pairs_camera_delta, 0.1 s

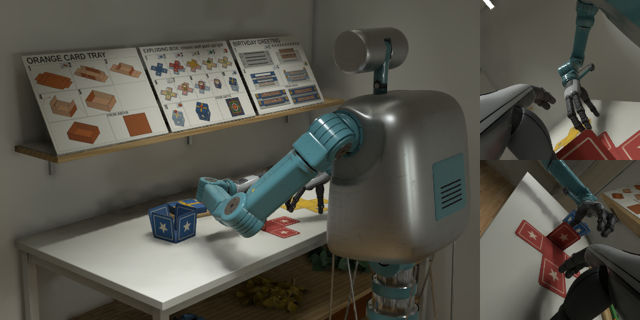R 211 161 2326, -22 94 24, -91 -11 -41, 96, tips 15 -14 122, 21 98 125, 4 99 125. L 77 130 2238, 53 61 59, -54 78 -31, 96, tips 16 25 116, 21 -118 117, 4 -118 118. Base. Camera 740, 1 -97 -24

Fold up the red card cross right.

R: position x=-5 y=-6 z=-2 rotation rx=-4.0 ry=-4.0 rz=+3.7 grip=-14 thumb thumb_x=+0 thumb_y=+12 thumb_z=+2 index index_x=+0 index_y=-4 index_z=-1 middle middle_x=+0 middle_y=-5 middle_z=+0 | L: position x=-14 y=+2 z=-16 rotation rx=-1.5 ry=-2.0 rz=+8.3 thumb thumb_x=-1 thumb_y=+3 thumb_z=-3 index index_x=+0 index_y=-3 index_z=-3 middle middle_x=+0 middle_y=-4 middle_z=-2 | base forward=+0 left=+0 turn_left=+0.0
